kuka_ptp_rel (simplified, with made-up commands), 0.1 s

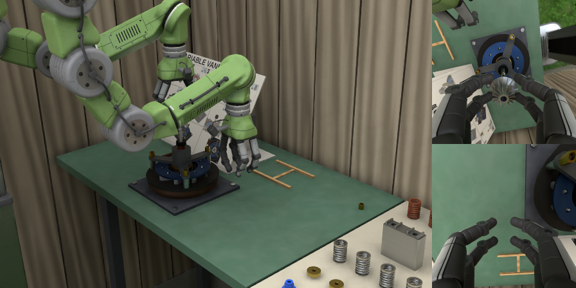R joints 4 6 13 89 127 138 35, 490 -226 105, 1 0 -100, 4 100 0, 21, tips 18 -19 146, 18 18 147, -18 18 146, -18 -19 146. L joints -35 -10 69 55 117 151 138, 431 -48 228, 0 0 -100, -97 25 0, 31, tips 18 23 147, 18 -24 146, -18 -26 147, -18 26 147. Torso joints 844. Base. Camera -410 -1287 773, 56 72 -40, 78 -62 -3

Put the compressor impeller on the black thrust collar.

R: GRIP(21.2)
L: PTP_REL {A1 -0.78, A2 1.16, A3 -1.62, A4 0.20, A5 0.53, A6 -0.63, A7 1.30}
L: GRIP(31.9)
